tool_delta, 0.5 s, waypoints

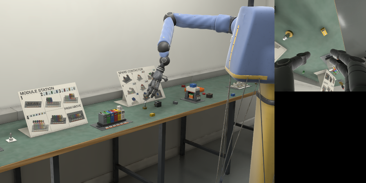R 97 688 2582, -41 90 -18, 19 -11 -98, 61, tips 0 -42 177, 15 41 178, -15 41 178. Base. Camera 853, 0 25 97, 100 -1 0

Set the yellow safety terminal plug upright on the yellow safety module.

R525516519488535555500t500499501i500501500m500500500 B500500500
